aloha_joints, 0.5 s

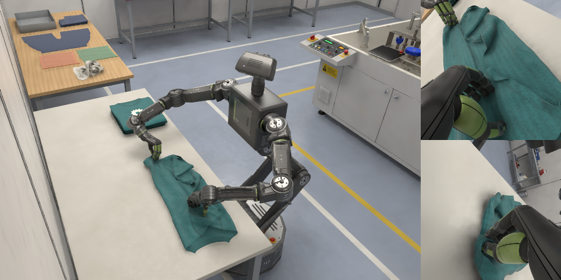R joints 69 40 -76 58 -57 94 41, 501 -217 24, 16 40 -90, -83 54 9, 0, tips 18 44 125, 22 58 128, 5 50 127, -13 47 122, -27 49 109. L joints 63 59 -74 91 111 -66 -69, 449 239 19, 1 -1 -100, 1 100 -1, 50, tips 15 -14 125, 21 -80 125, 5 -80 126, -13 -80 121, -27 -82 109. Torso joints 374. Base. Camera 991 1309 1274, -39 -71 -58, -88 47 2
[1.098, 1.023, -1.285, 1.594, 1.931, -1.148, -1.197, 0.53, 0.015, -0.014, 0.125, 0.021, -0.080, 0.125, 0.005, -0.080, 0.126, -0.013, -0.080, 0.121, -0.027, -0.082, 0.109, 1.207, 0.693, -1.332, 1.005, -0.988, 1.641, 0.709, 0.00, 0.018, 0.044, 0.125, 0.022, 0.058, 0.128, 0.005, 0.050, 0.127, -0.013, 0.047, 0.122, -0.027, 0.049, 0.109, 0.374, 0.000, 0.000, 0.000]

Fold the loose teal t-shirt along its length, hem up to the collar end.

[1.092, 1.022, -1.287, 1.585, 1.931, -1.147, -1.203, 0.55, 0.016, -0.010, 0.124, 0.021, -0.078, 0.126, 0.004, -0.079, 0.126, -0.013, -0.079, 0.122, -0.028, -0.082, 0.109, 1.197, 0.703, -1.320, 0.967, -0.972, 1.663, 0.668, 0.00, 0.017, 0.065, 0.116, 0.020, 0.039, 0.121, 0.005, 0.042, 0.123, -0.013, 0.047, 0.122, -0.027, 0.049, 0.109, 0.373, 0.000, 0.000, 0.000]
